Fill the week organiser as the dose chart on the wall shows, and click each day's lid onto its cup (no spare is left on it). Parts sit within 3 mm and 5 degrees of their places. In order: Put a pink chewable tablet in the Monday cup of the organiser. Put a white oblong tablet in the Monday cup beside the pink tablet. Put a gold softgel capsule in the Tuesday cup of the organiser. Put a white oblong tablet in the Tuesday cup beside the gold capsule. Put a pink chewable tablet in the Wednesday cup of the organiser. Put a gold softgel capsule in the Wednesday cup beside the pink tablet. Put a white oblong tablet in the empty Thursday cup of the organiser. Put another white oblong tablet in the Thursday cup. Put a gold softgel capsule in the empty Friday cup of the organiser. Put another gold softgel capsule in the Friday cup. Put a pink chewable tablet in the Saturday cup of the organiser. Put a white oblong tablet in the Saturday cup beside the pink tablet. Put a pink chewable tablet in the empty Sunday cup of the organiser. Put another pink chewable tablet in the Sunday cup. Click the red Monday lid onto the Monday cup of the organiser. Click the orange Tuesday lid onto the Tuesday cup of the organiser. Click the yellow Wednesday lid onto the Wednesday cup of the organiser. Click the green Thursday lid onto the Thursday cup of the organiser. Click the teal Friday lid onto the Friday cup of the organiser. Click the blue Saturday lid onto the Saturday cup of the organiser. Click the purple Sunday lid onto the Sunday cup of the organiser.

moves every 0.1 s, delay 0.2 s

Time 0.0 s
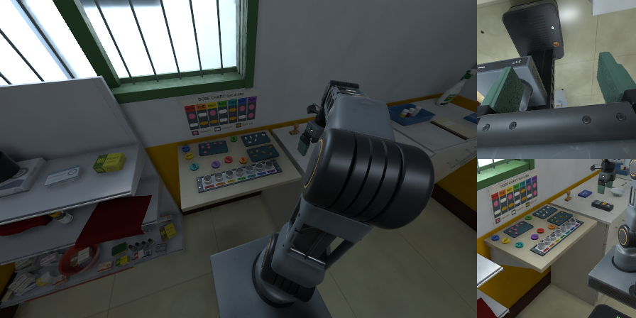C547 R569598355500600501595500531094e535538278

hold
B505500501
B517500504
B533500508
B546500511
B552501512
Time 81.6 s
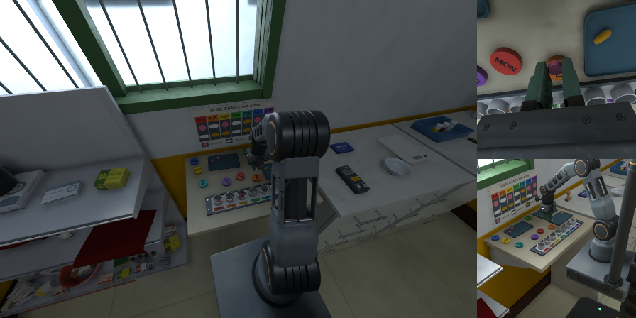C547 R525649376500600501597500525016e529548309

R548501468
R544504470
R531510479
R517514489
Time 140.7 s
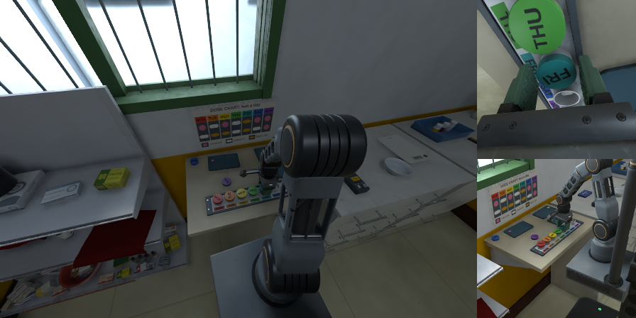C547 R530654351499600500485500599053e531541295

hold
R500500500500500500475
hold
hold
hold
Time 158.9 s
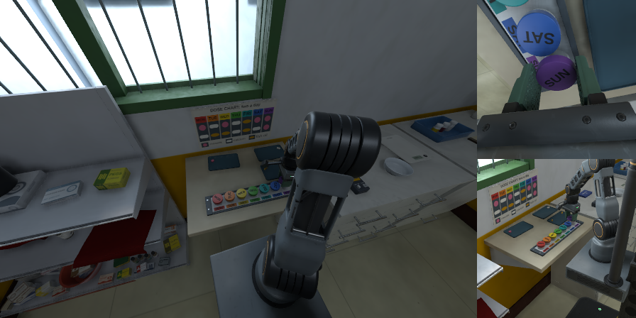C547 R554651358498600500492499600045e539543299

hold
hold
R499501500
R499502501
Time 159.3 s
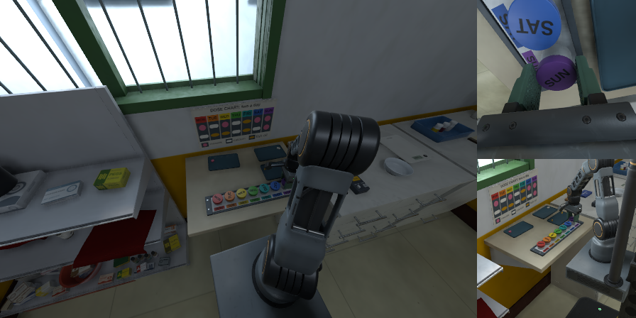C547 R557653358499600500492500600045e540544300

R500504501
R500504500
R500503500
hold
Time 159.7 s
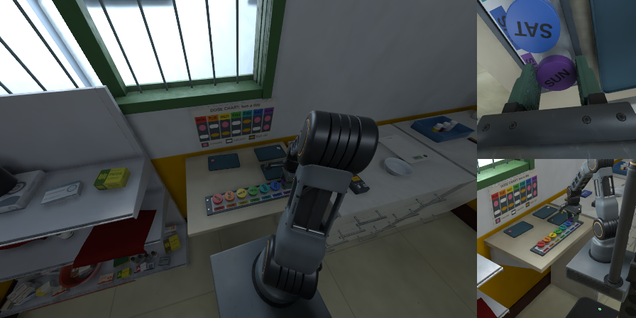C547 R556654358499600500492500600045e540544301

hold
R500501500
R500499500
hold
R501499499
R501501499
R500503500
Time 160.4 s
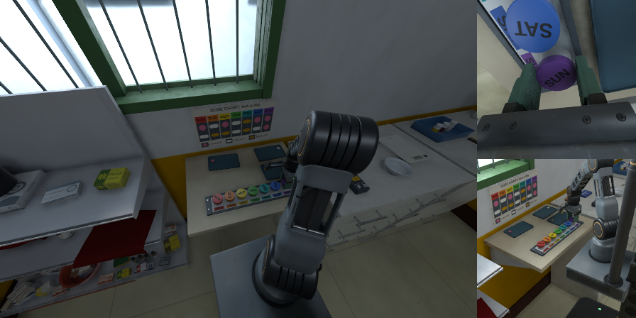C547 R556653358499600500492500600045e540544301

R499503500
hold
R500500500
hold
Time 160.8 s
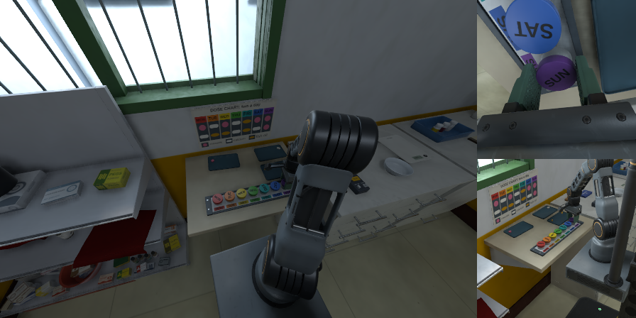C547 R557654358499600500492500600045e540544301

hold
R500501500
R500503500500500500510
R500503500500500500508
hold
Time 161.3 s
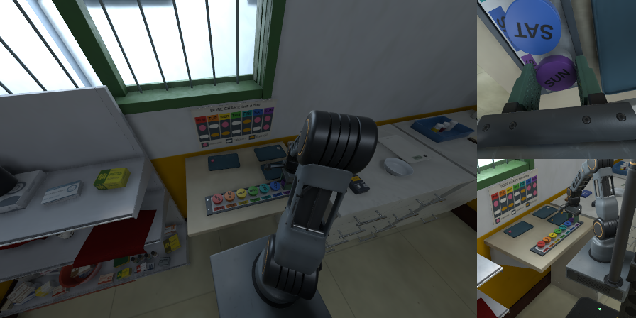C547 R557655358499600500492500600045e540544301

hold
R500498500
R500492500
R500488500
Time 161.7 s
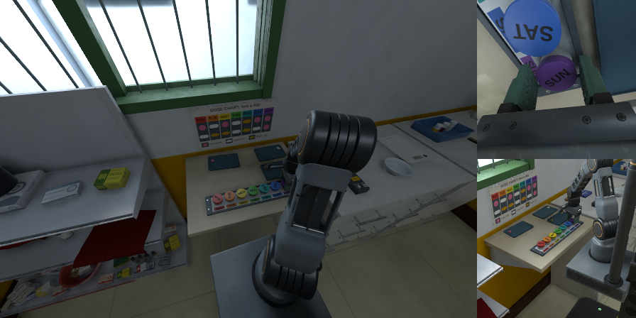C547 R557655358499600500492500600053e540545302

R500491500
hold
hold
R501500500500500500475
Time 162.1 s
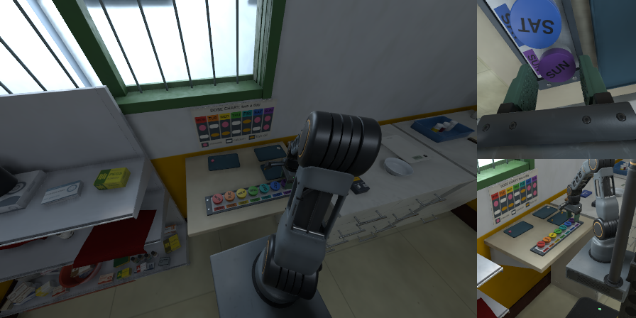C547 R557652358499600500492500600053e540544299

hold
hold
hold
hold
hold
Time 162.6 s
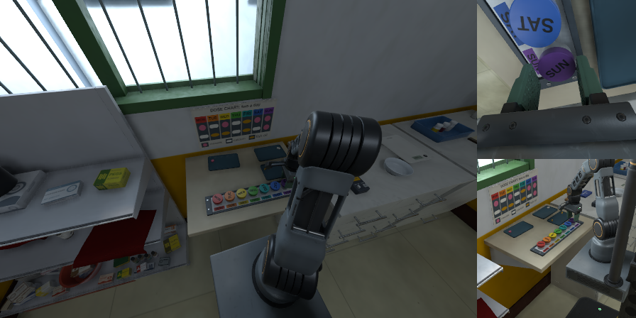C547 R557652358499600500492500600043e540544299

hold
R499504500
R499508500
R500513500
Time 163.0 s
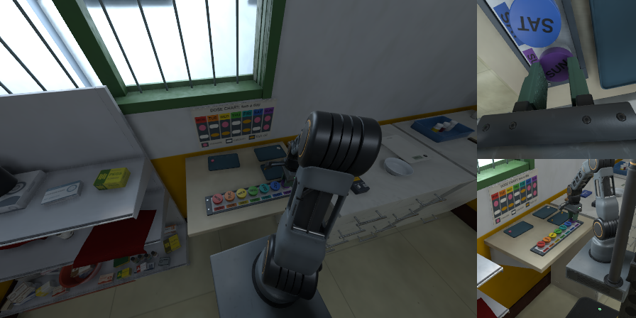C547 R557652358499600500492500600028e540544299

R500515500
R500516500
R500514500
R500505500
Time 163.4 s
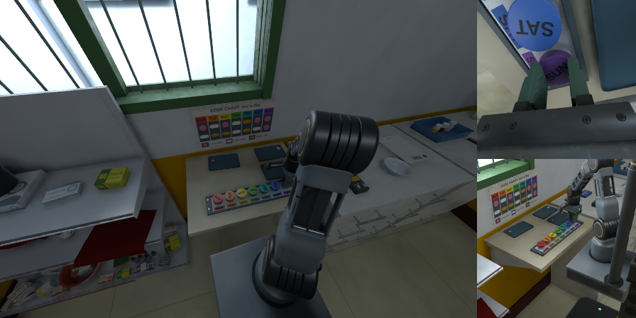C547 R557653359500600501492499600028e540544302

R500496500
R500494500
R500495500
hold
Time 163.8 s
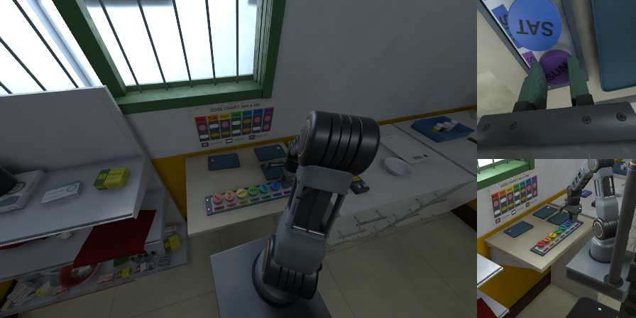C547 R557652358499600500492500600028e540544300

hold
R500491500500500500532
R501480500
R501467497
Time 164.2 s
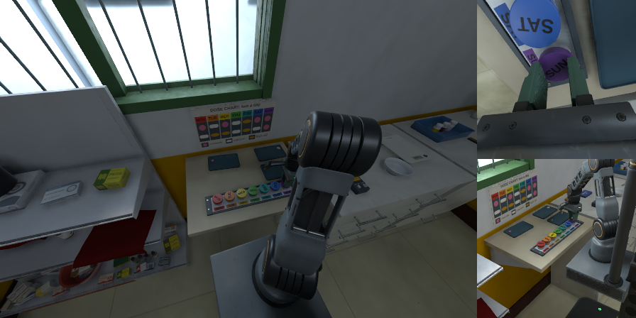C547 R557651358499600500492500600028e540543299

R502456494
R503452489
R504456485
R504466487
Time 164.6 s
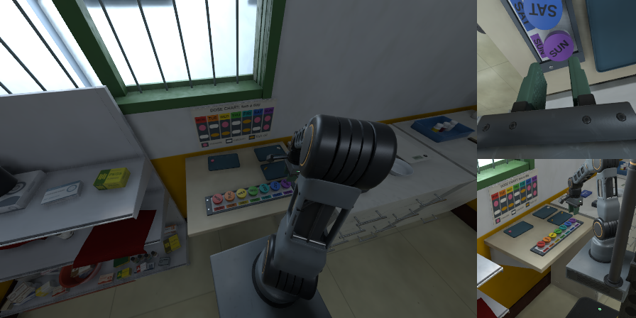C547 R557638356499600501492499600035e537540290

R503477491
R501489496
hold
hold
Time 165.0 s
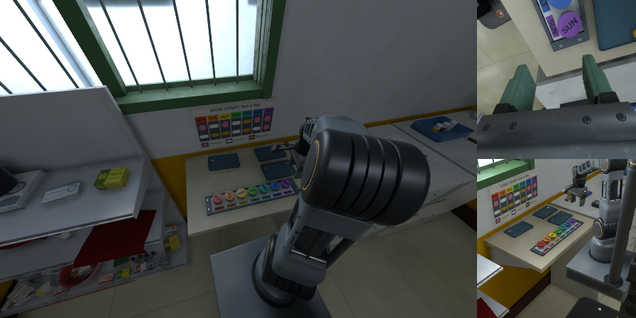C547 R558622351499600501492499600060e534538278

hold
hold
hold
hold
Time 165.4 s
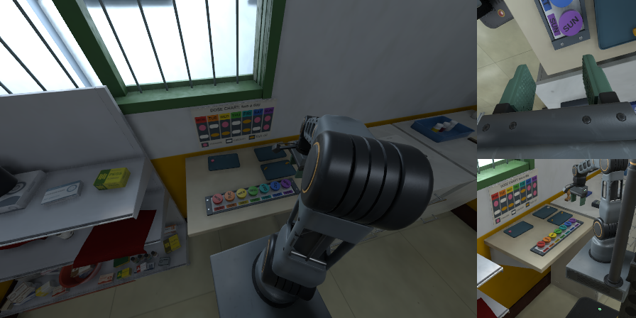C547 R558621351499600500492500600060e534538278

hold
hold
hold
hold
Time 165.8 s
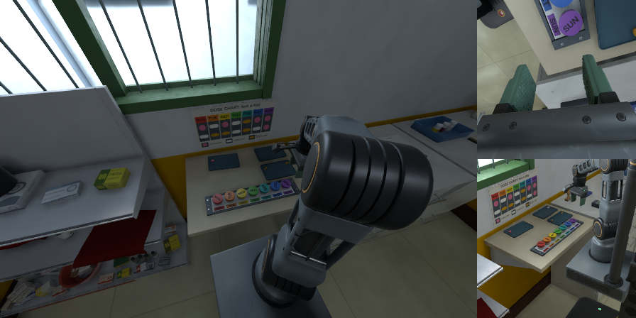C547 R558621351499600500492500600060e534538278

done
